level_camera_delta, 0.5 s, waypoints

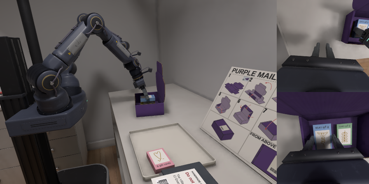R 28 319 1010, 34 94 1, 4 0 -100, 60. L -53 221 1206, 21 98 0, 3 0 -100, 20. Base. Camera 387, -2 28 96, 100 8 0

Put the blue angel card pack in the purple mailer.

R499516500500500500512 L500500500500500500500 B500500500
